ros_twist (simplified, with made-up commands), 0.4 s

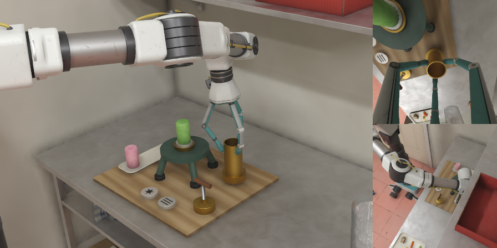R 677 -168 120, 3 -8 -100, 72 -68 8, 45, tips 0 -26 198, 27 17 199, -25 15 199. Camera -252 -1180 873, 55 71 -44, 77 -64 -8

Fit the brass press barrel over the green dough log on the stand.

twist: {linear: {x: -0.111, y: -0.005, z: 0.116}, angular: {x: 0.10, y: -0.55, z: 0.58}}
gripper: {position: 0.030}
thumb: {thumb_x: 0.000, thumb_y: 0.000, thumb_z: 0.000}
index: {index_x: 0.000, index_y: 0.000, index_z: 0.000}
middle: {middle_x: 0.000, middle_y: 0.000, middle_z: 0.000}
